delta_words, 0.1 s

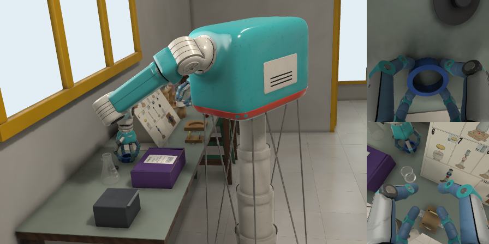R -41 477 1764, -67 73 -16, 34 49 81, 44, tips 0 -28 123, 29 0 123, 0 29 123, -28 0 123. L -295 667 1616, -8 99 9, -84 -2 -54, 55, tips 0 34 123, 35 0 123, 0 -35 123, -35 0 123. Base. Camera 685, -3 31 95, 100 8 0

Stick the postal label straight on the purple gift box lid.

R right 0 open 1t500500500i500500500m500500500r500500500 L right 0 open 3t500502500i502500500m500498500r498500500 B500500500
